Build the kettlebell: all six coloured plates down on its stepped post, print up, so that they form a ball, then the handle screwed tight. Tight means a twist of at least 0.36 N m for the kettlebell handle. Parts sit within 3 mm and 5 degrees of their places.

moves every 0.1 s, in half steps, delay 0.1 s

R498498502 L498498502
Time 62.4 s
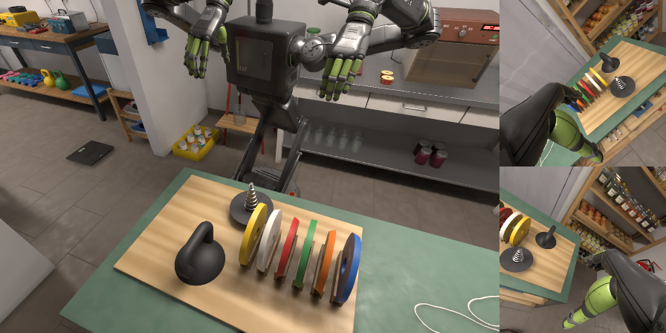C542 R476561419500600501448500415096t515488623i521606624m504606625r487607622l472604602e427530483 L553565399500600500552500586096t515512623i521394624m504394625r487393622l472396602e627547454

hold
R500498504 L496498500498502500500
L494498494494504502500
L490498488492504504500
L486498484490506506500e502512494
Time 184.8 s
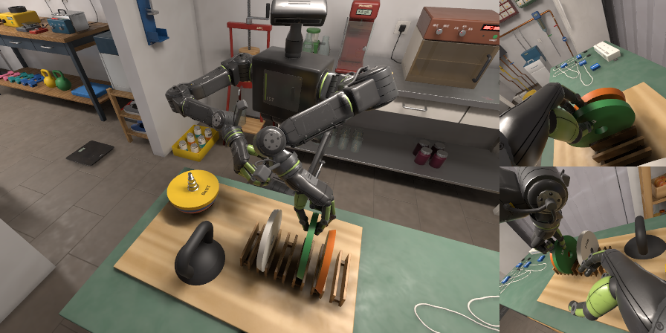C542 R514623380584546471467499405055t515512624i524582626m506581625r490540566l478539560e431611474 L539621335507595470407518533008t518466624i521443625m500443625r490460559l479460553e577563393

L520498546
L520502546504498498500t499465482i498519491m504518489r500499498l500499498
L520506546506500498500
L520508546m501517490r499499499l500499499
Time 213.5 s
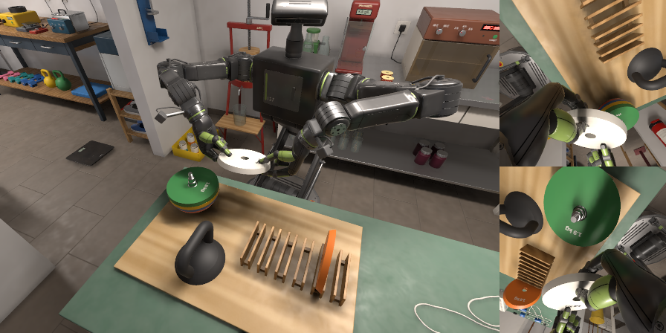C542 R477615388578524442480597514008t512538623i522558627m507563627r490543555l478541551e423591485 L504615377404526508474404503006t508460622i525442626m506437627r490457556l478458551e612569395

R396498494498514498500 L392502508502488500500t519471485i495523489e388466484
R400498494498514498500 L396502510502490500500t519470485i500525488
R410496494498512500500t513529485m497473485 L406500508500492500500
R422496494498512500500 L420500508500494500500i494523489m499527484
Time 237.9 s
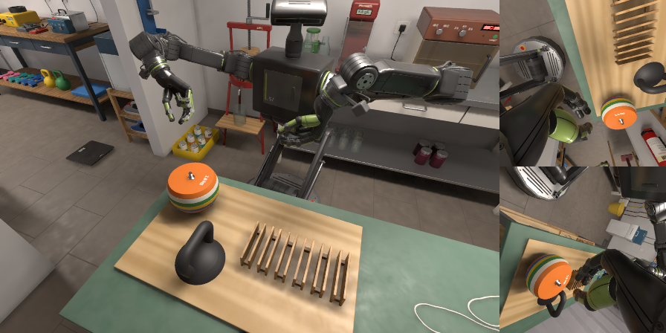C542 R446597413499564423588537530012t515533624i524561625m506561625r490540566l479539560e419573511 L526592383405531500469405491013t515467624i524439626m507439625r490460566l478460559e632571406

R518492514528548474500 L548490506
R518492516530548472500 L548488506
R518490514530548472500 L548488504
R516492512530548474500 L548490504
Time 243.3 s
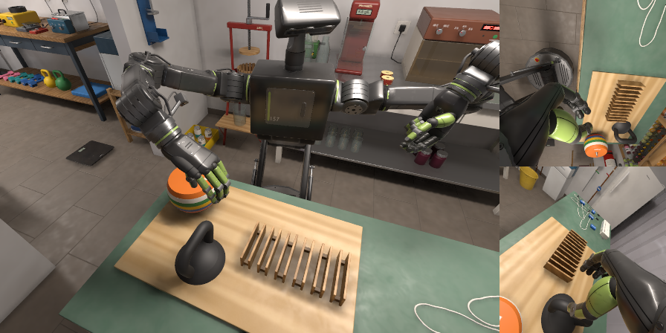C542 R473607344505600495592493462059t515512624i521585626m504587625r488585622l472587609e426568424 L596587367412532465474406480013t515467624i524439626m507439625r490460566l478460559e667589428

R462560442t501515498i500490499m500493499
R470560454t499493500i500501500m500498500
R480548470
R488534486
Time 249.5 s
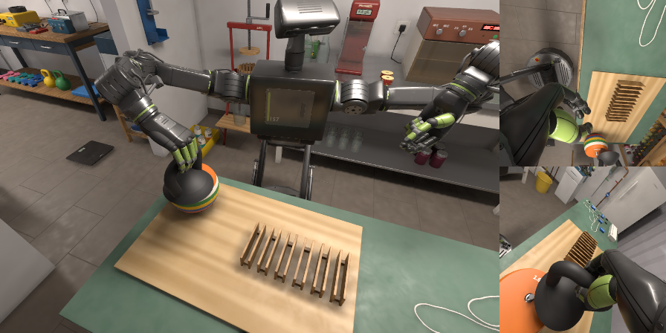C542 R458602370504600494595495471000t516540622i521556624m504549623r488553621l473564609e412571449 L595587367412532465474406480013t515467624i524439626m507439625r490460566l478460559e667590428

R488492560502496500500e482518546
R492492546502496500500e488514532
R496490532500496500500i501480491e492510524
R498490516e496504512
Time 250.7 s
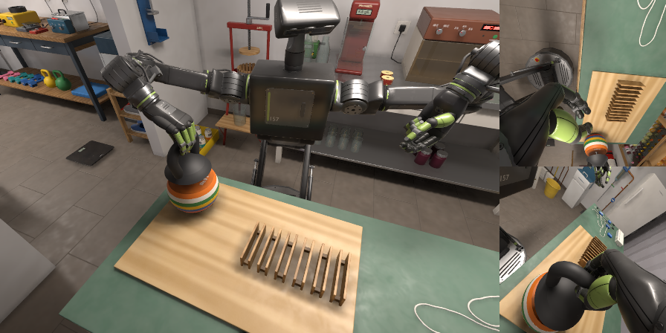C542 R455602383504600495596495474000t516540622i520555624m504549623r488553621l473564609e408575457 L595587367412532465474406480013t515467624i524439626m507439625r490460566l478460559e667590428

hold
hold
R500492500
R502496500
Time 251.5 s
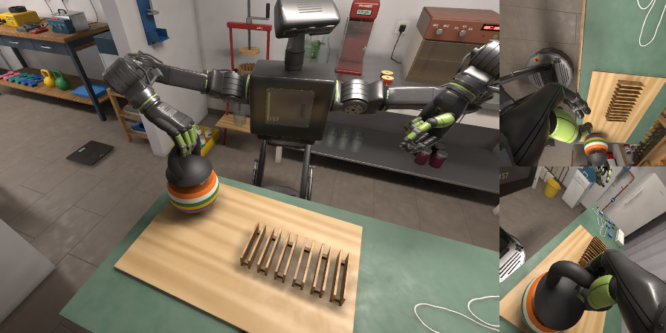C542 R456604383504600495596495474000t516540622i520555624m504549623r488553621l472564609e408576457 L595587367412532465474406480013t515467624i524439626m507439625r490460566l478460559e667590428

R500500502
R500502502
R502500502
R502500504t501526487i500483493m501499500l500497500
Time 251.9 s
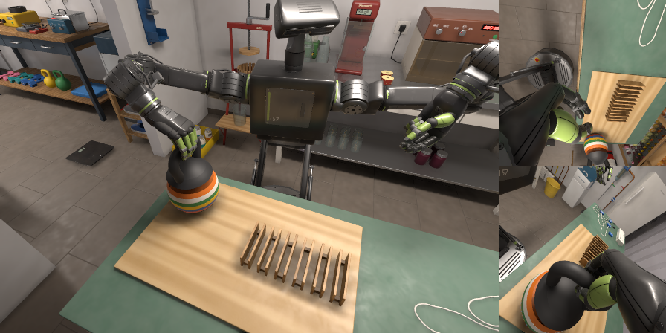C542 R456606383504600495596495474000t515540622i520555624m504549623r488553621l472564609e408577457 L595587367412532465474406480013t515467624i524439626m507439625r490460566l478460559e667590428

R502500504
R500500502i498484494l500496499
R500500502i495488495m500498499
R500502502
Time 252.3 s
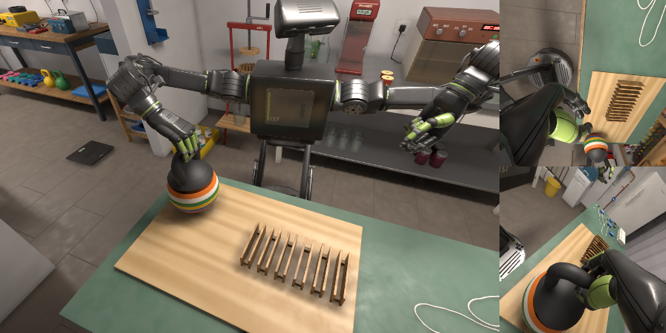C542 R456608383504600495596495474000t516540622i524554624m505549624r488553621l473565609e408578457 L595587367412532465474406480013t515467624i524439626m507439625r490460566l478460559e667590428

R502502504i497484493
R502500504
R502502502
R502490502t502525489i500483493l502496499
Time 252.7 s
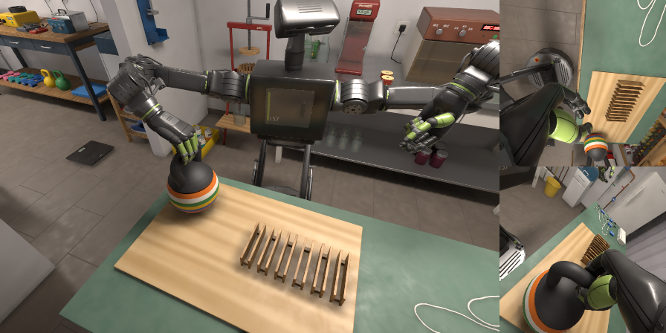C542 R456610383504600495596494474000t515541621i520555624m505549624r488552621l471564609e407578457 L595587367412532465474406480013t515467624i524439626m507439625r490460566l478460559e667589428

hold
hold
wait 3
R502498502t501514495i500491497m500499500r500498499l501498500
Rt499500500i500499500m500499500r500499500l499500500
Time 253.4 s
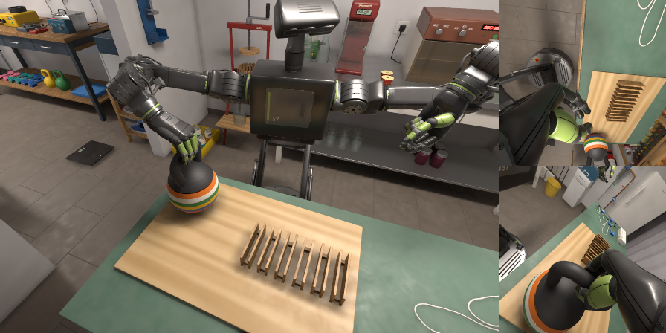C542 R456609383504600495596495474000t515540622i520555624m505549624r488552621l472563609e407578457 L595587367412532465474406480013t515467624i524439626m507439625r490460566l478460559e667590428

Rt500498500i500502500m500502500r500502500l500502500
Rt500497500i500504500m500505500r500504500l500503500
Rt500490500i500511500m500518501r500512501l500509500
Rt500473501i500523501m500528501r500525500l500521500
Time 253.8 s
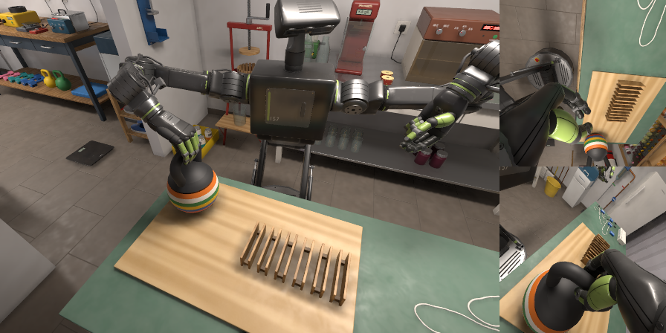C542 R456609383504600495596495474010t515534623i520561624m504556624r487558621l471568609e407578457 L595587367412532465474406480013t515467624i524439626m507439625r490460566l478460559e667590428

Rt500463501i500530501m500531501r501529501l499527498
Rt500472501i500526500m500528500r500529500l501523496
Rm500518500r500517500l502510497
Rr500509499
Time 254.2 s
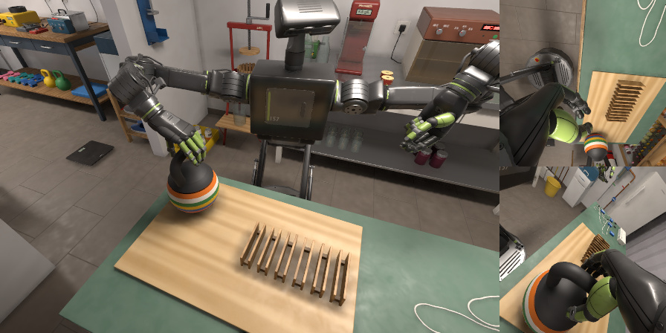C542 R456609383504600495596495474080t515499624i520594625m504593625r487593622l472597606e407578457 L595587367412532465474406480013t515467624i524439626m507439625r490460566l478460559e667590428

Ri501502500
hold
R496494500498500494500
R492486502496502486500
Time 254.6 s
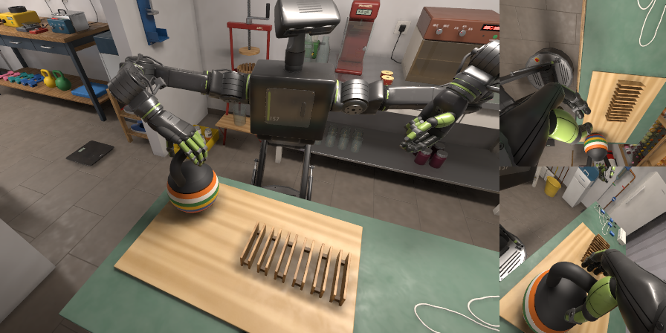C542 R456609383506600494596493474083t515498624i521596625m504596625r488596622l473596606e407579458 L595587367412532465474406480013t515467624i524439626m507439625r490460566l478460559e667590428

R490482502494504480500
R488480502492504476500
R488482502492502474500
R488486504492502474500
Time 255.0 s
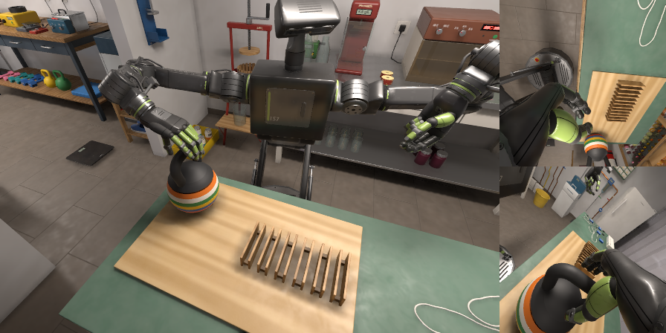C542 R454605383522597489593475473083t515498624i521596625m504596625r488596622l473596606e406583462 L595587367412532465474406480013t515467624i524439626m507439625r490460566l478460559e667590428

R488488502492504474500
R488490502492504474500
R488490502492502476500
R488488502490502476500
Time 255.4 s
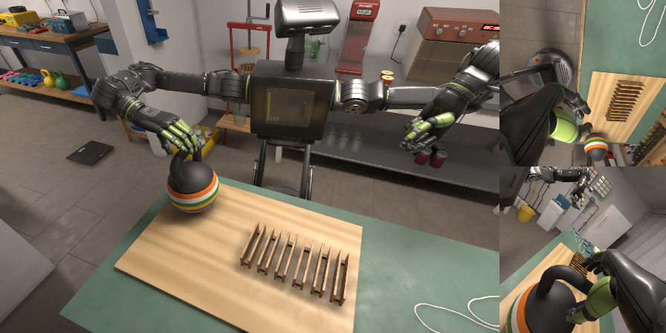C542 R453603383540590482586457473083t515498624i521596625m504596625r488596622l473596606e404588467 L595587367412532465474406480013t515467624i524439626m507439625r490460566l478460559e667590428

R490488502492502476500
R490492502494502478500
R494494502496502486500
hold
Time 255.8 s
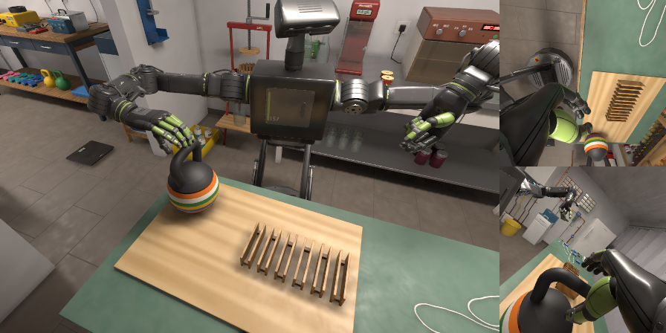C542 R451601383552582477578443474083t515498624i521596625m504596625r488596622l473596606e404591470 L595587367412532465474406480013t515467624i524439626m507439625r490460566l478460559e667590428

hold
R500500500500500500500
hold
R504498508
R514498522
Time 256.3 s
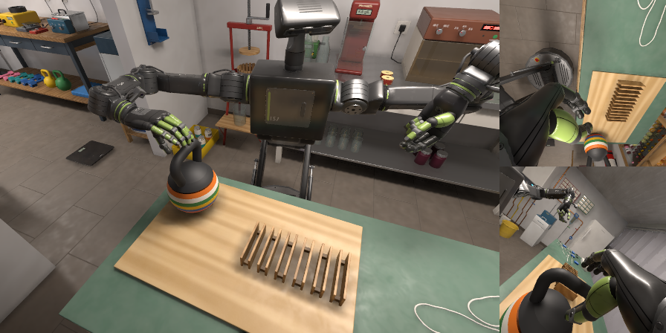C542 R451601384553582477578443474083t515498624i521596625m504596625r488596622l473596606e404592470 L595587367412532465474406480013t515467624i524439626m507439625r490460566l478460559e667590428

R532498534
R556500542
R574500532
R586498508
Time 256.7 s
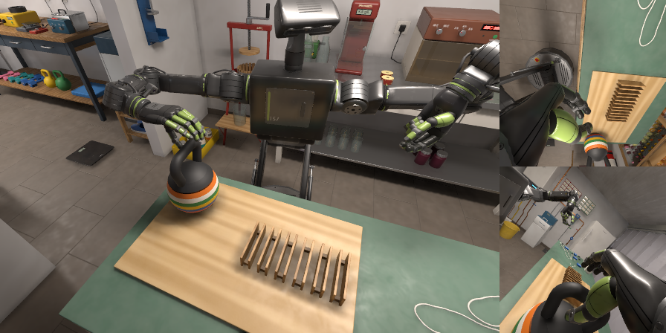C542 R462601392553582477578443474083t515498624i521596625m504596625r488596622l473596606e404595476 L595587368412532465474406480013t515467624i524439626m507439625r490460566l478460559e667590428

R584498474
R574500444e502460438
R546500422t501504501e508452424
R514498412t501504501
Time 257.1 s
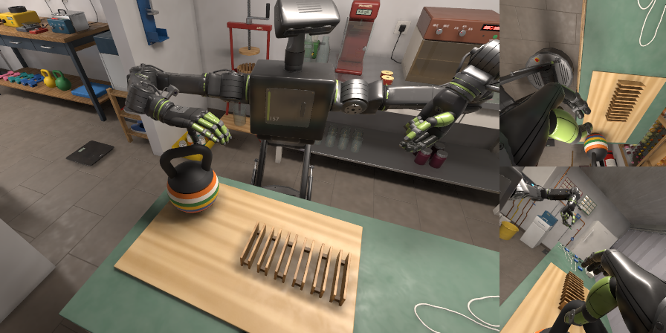C542 R477601381552582477578443474086t515495624i521596625m504596625r488596622l473596606e405587464 L595587367412532464474406480013t515467624i524439626m507439625r490460566l478460559e667590428

R480498414t501505501
R448498424t498504501
R426500450t497502500
R412500482t497499499
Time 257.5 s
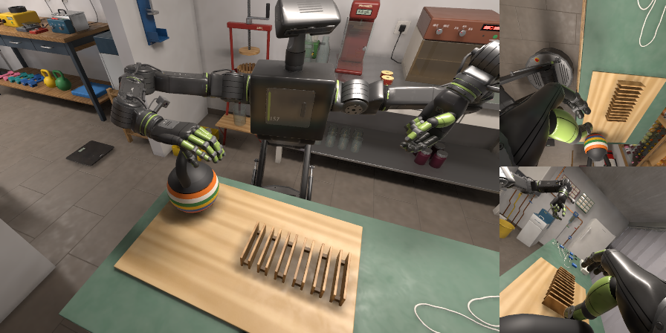C542 R468601366553582477578443474080t516501625i521596625m504596625r488596622l473596606e407584452 L596587367412532465474406480013t515467624i524439626m507439625r490460566l478460559e667590428

R410500516
R420500548t499497499
R446500572t500496500
R476500588
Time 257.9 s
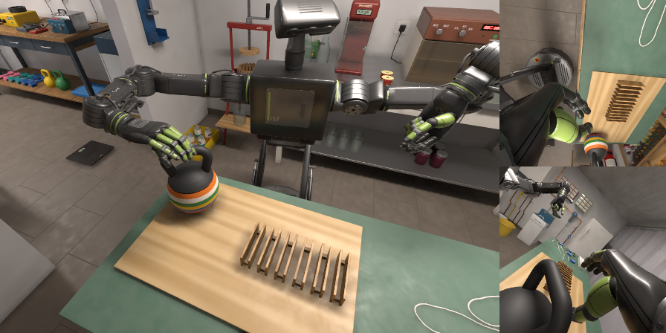C542 R452601374553582477577442474081t513500624i521596625m504596625r488596622l473596606e405588461 L595587367412532465474406480013t515467624i524439626m507439625r490460566l478460559e667590428

R508500588t502497500
R540498580t502497500
R566498558t503498500
R584498532
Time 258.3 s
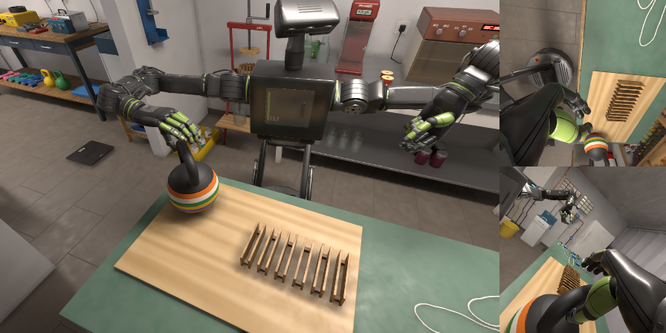C542 R459601390553582477578443474085t513496624i521596625m504596625r488596622l473596606e404595476 L595587367412532465474406480013t515467624i524439626m507439625r490460566l478460559e667590428

R588500498t504501500
R584500466
R564498438t503503500e504456432
R538498418
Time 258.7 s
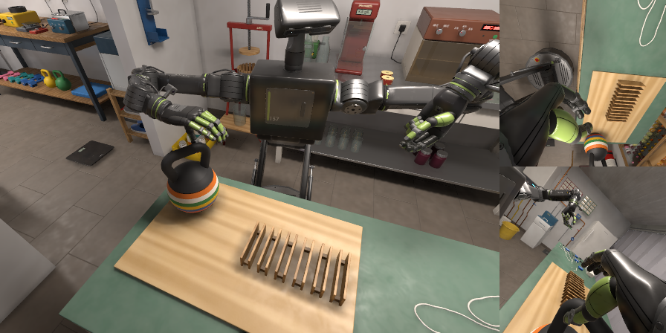C542 R476601385553582478578443474086t517495624i521596625m504596625r488596622l473596606e404590467 L595587367412532465474406480013t515467624i524439626m507439625r490460566l478460559e667589428

R504498412t500504500
R470500414t498505501
R440500430
R420500456t495501500
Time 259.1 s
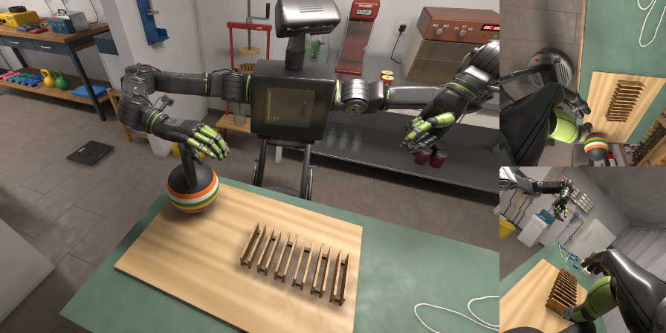C542 R471601367552582477578443474081t517500625i521596625m504596625r488596622l473596606e407585453 L596587367412532465474406480013t515467624i524439626m507439625r490460566l478460559e667589428

R412500490t497499500
R412500524t498498500
R428500554
R452498576t500497499
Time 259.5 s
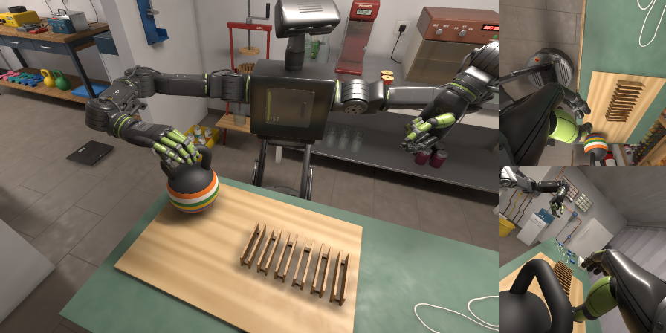C542 R454601370553582477577442474082t514499625i521596625m504596625r488596622l473596606e405588458 L595587367412532465474406480013t515467624i524439626m507439625r490460566l478460559e667589428

R476498576
R496500560t502497500
R506500534t502499500
R504498512
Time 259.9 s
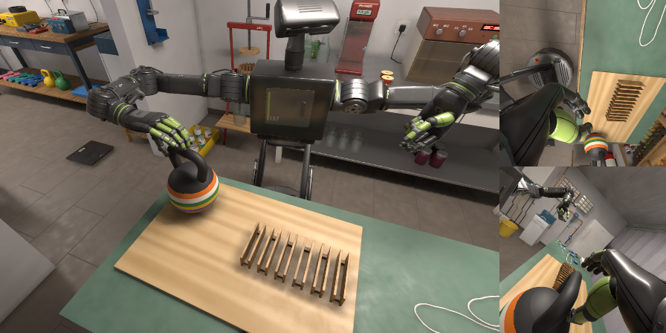C542 R451601383553582477578443474084t514497624i521596625m504596625r488596622l473596606e404592470 L595587368412532465474406480013t515467624i524439626m507439625r490460566l478460559e667589428

hold
R500498500
hold
R504498508
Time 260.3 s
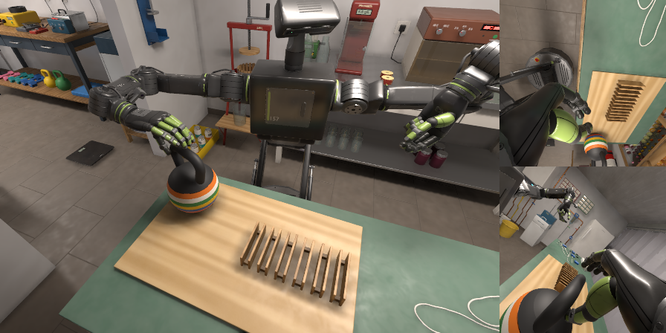C542 R451601383553582477578443474084t515497624i521596625m504596625r488596622l473596606e404592470 L595587367412532465474406480013t515467624i524439626m507439625r490460566l478460559e667589428

R512498520
R530498534t502501501
R552498544
R572498536
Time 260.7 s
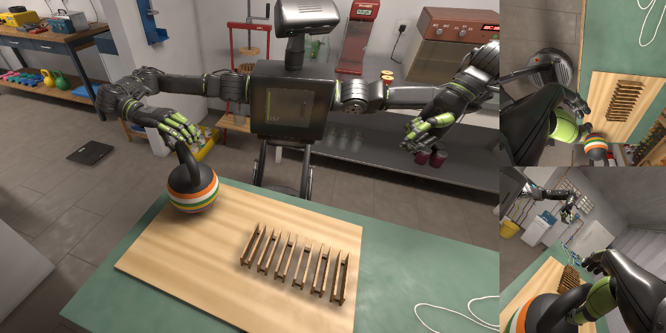C542 R457601390553582477578443474085t513496624i521596625m504596625r488596622l473596606e404595475 L595587367412532465474406480013t515467624i524439626m507439625r490460566l478460559e667589428

R584498512t503502500
R584498482t503502500
R574500454t503503500e502466444
R552500434
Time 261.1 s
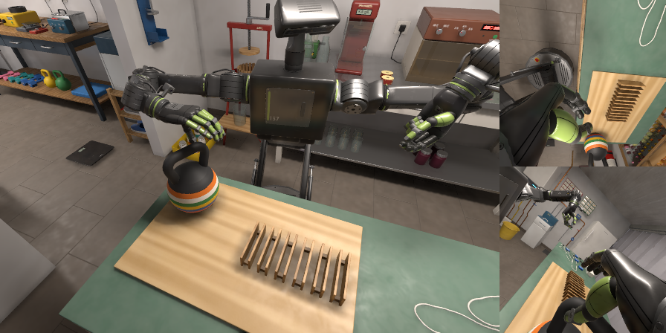C542 R474601387553582478578443474085t516496624i521596625m504596625r488596622l473596606e404591469 L595587368412532465474406480013t515467624i524439626m507439625r490460566l478460559e667590428

R524498418t501504501
R494498416
R466498420t498503501
R440500438t496501500
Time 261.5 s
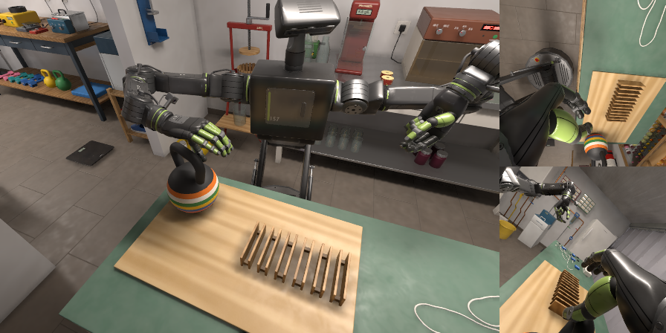C542 R475601370553582477578443474080t519500625i521596625m504596625r488596622l473596606e406585454 L596587367412532464474406480013t515467624i524439626m507439625r490460566l478460559e667590428

R420500464
R412500494t496498499
R416500524t497497499
R432500552t498497499
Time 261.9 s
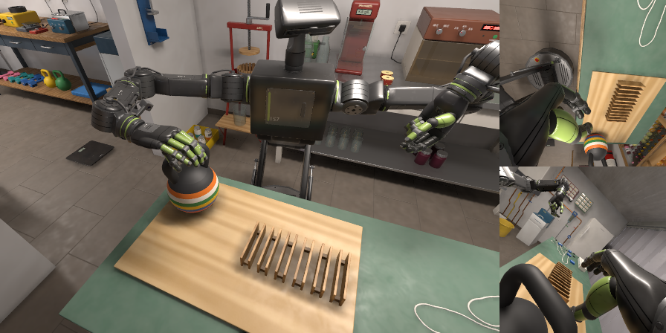C542 R457601367553582477577442474081t513500625i521596625m504596625r488596622l473596606e406587455 L595587367412532465474406480013t515467624i524439626m507439625r490460566l478460559e667590428

R452500574
R480498584t501497500
R508498584t503497500
R526500568t503497500
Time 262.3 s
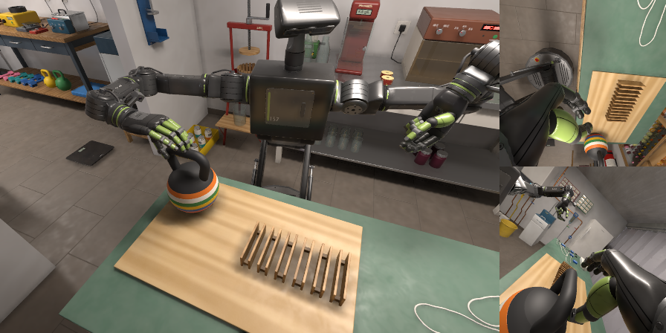C542 R452601384553582477577442474083t512498624i521596625m504596625r488596622l473596606e404593470 L595587367412532465474406480013t515467624i524439626m507439625r490460566l478460559e667590428

R530500546t504498500
R524498524t502500500
hold
Rt501502500
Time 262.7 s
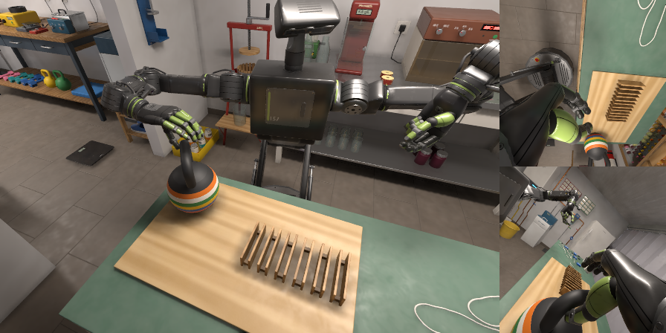C542 R457601390553582477578443474085t514496624i521596625m504596625r488596622l473596606e404595476 L595587367412532465474406480013t515467624i524439626m507439625r490460566l478460559e667590428

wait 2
Rt501502501
hold
R500500498
R500502496
Rt501502500
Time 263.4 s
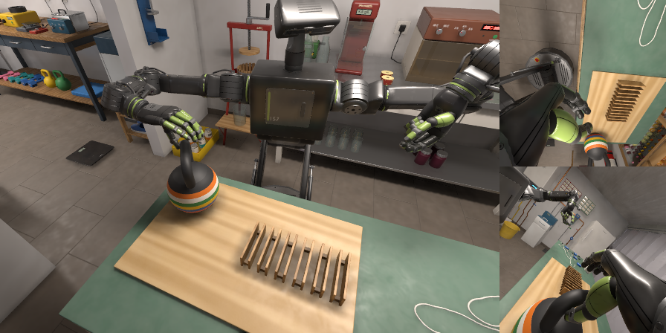C542 R456601390553582477578443474084t515497625i521596625m504596625r488596622l473596606e404595475 L595587367412532465474406480013t515467624i524439626m507439625r490460566l478460559e667590428

hold
hold
hold
R504498502
R508498504
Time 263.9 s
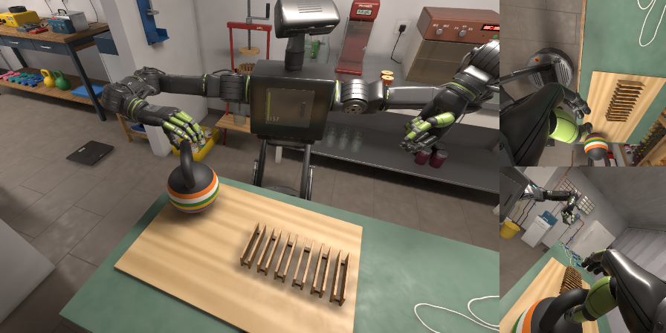C542 R457602390553582477578443474083t515498624i521596625m504596625r488596622l473596606e404595475 L595587367412532465474406480013t515467624i524439626m507439625r490460566l478460559e667590428

R510498506t500502500
R512498506
R512498504
R512498504
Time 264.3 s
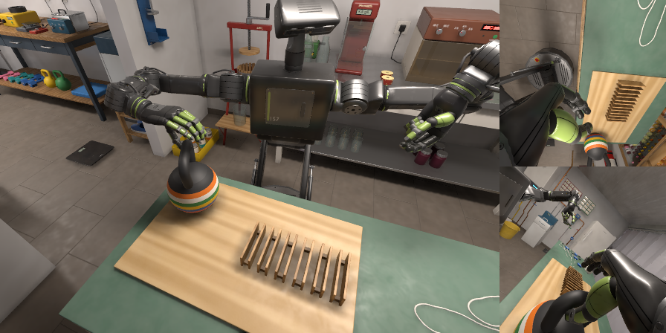C542 R459602391553582477578443474083t515498624i521596625m504596625r488596622l473596606e404595476 L595587367412532465474406480013t515467624i524439626m507439625r490460566l478460559e667590428

R510498504
R510498504t501502501
R512498504
R512498502t502502501
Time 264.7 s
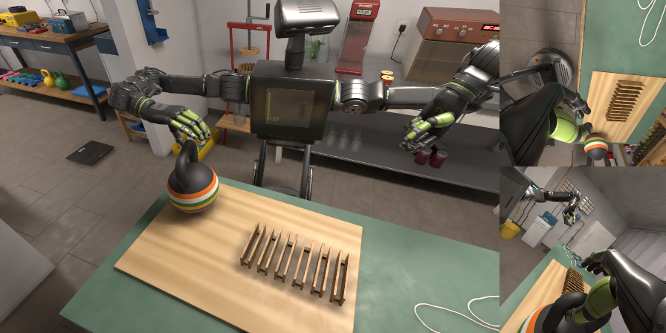C542 R461602392553582477578443474083t514498624i521596625m504596625r488596622l473596606e404596477 L595587367412532465474406480013t515467624i524439626m507439625r490460566l478460559e667590428

R512500502
R512500502
R512500502
R512498500t502501500
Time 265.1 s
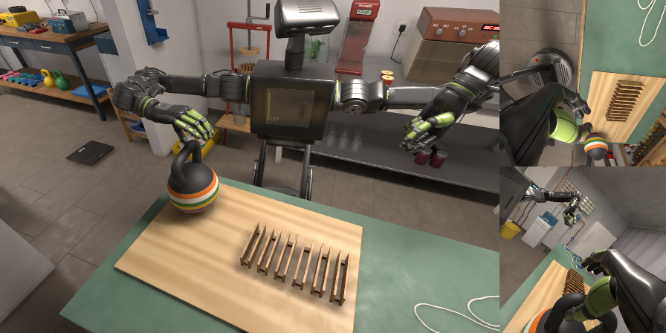C542 R464602392553582477578443474083t515498625i521596625m504596625r488596622l473596606e404596477 L595587367412532465474406480013t515467624i524439626m507439625r490460566l478460559e667590428

R512498500
R512500500
R512500498
R512500498
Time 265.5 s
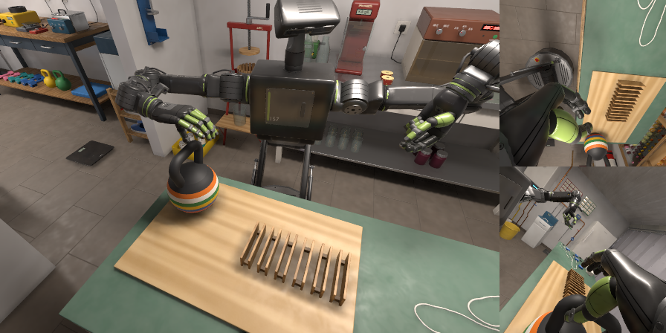C542 R466602392553582477578443474086t515495624i521596625m504596625r488596622l473596606e404595476 L595587367412532465474406480013t515467624i524439626m507439625r490460566l478460559e667590428

R514500498
R516500496t502506501
R516500496t503508501
R518502494t503510502
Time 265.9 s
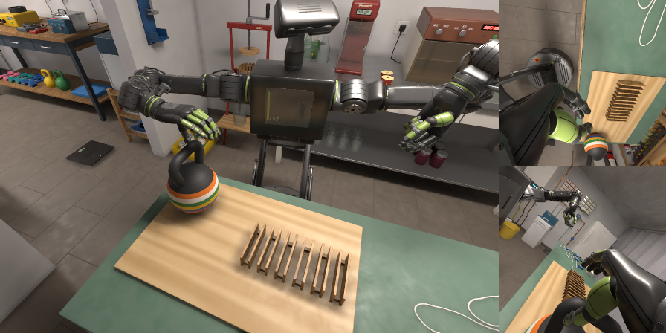C542 R467601392552582477578443474089t514492623i521596625m504596625r488596622l473596606e404595475 L595587368412532465474406480013t515467624i524439626m507439625r490460566l478460559e667590428

R520502494t503512502
R520500494t503513502
R502500502t503515502
R498500502t503516502
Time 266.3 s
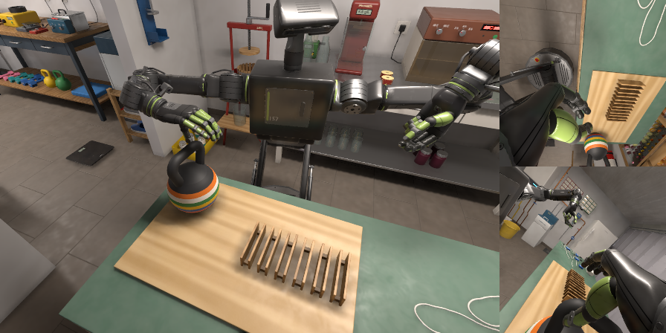C542 R468601392552583477578444474088t515493623i521596625m504596625r488596622l473596606e404595475 L595587368412532465474406480013t515467624i524439626m507439625r490460566l478460559e667590428

R502500500500500498500t503515502
Rt503514502
Rt502514502
Rt502514502
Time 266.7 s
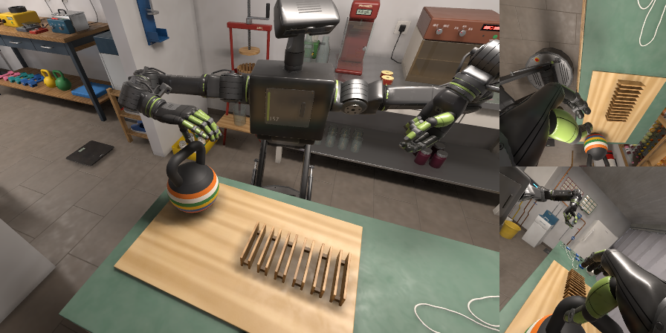C542 R468602392552582477578444474084t516497624i521596625m504596625r488596622l473596606e404595475 L595587367412532465474406480013t515467624i524439626m507439625r490460566l478460559e667590428

R508498500
R512496502500500496500
R516496500500498494500
R520496498
